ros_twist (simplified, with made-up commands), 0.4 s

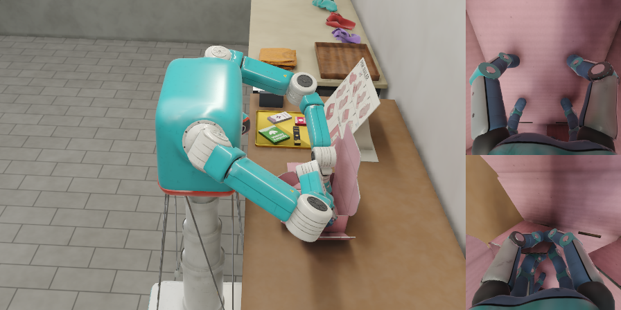R 419 -155 47, 38 1 -92, -67 69 -27, 3, tips 0 -8 123, 7 0 123, 0 9 123, -8 0 123. L 397 -47 15, -1 -1 -100, 69 73 -1, 84, tips 0 49 123, 49 0 123, 0 -49 123, -49 0 123. Base. Camera 91 -1432 1174, 1 83 -56, 100 1 2

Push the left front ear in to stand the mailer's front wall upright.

right_twist: {linear: {x: -0.002, y: 0.000, z: -0.003}, angular: {x: 0.00, y: 0.00, z: 0.00}}
right_gripper: {position: 0.000}
right_thumb: {thumb_x: 0.000, thumb_y: 0.000, thumb_z: 0.000}
right_index: {index_x: 0.000, index_y: 0.000, index_z: 0.000}
right_middle: {middle_x: 0.000, middle_y: 0.000, middle_z: 0.000}
right_ring: {ring_x: 0.000, ring_y: 0.000, ring_z: 0.000}
left_twist: {linear: {x: -0.001, y: 0.002, z: 0.005}, angular: {x: 0.00, y: 0.00, z: 0.00}}
left_gripper: {position: 0.086}
left_thumb: {thumb_x: 0.000, thumb_y: 0.005, thumb_z: 0.000}
left_index: {index_x: 0.006, index_y: 0.000, index_z: -0.001}
left_middle: {middle_x: 0.000, middle_y: -0.005, middle_z: -0.001}
left_ring: {ring_x: -0.009, ring_y: 0.000, ring_z: 0.000}
cmd_vel: {linear: {x: 0.000, y: 0.000}, angular: {z: 0.000}}
